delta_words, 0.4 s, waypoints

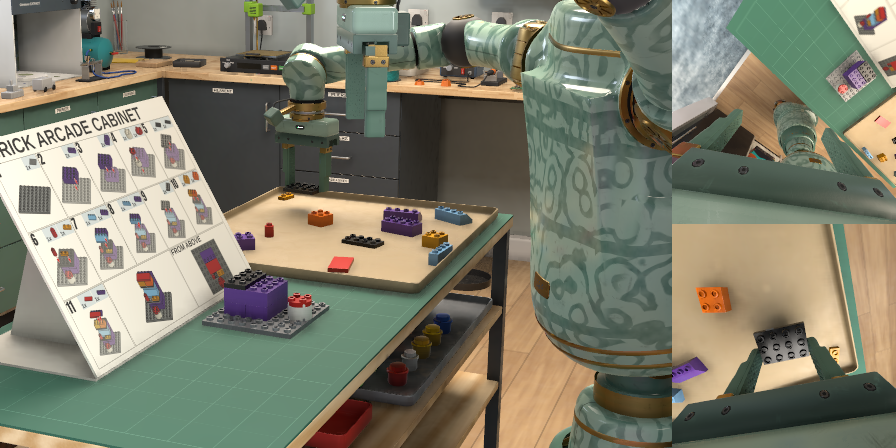R -49 445 2015, 0 100 0, -86 0 50, 63. L 33 193 1211, 0 100 0, -15 0 99, 110. Base. Camera 499, 0 25 97, 100 -1 0

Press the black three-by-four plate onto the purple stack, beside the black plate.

R right 14 up 23 near 138 ccw 22 close 10 L right 0
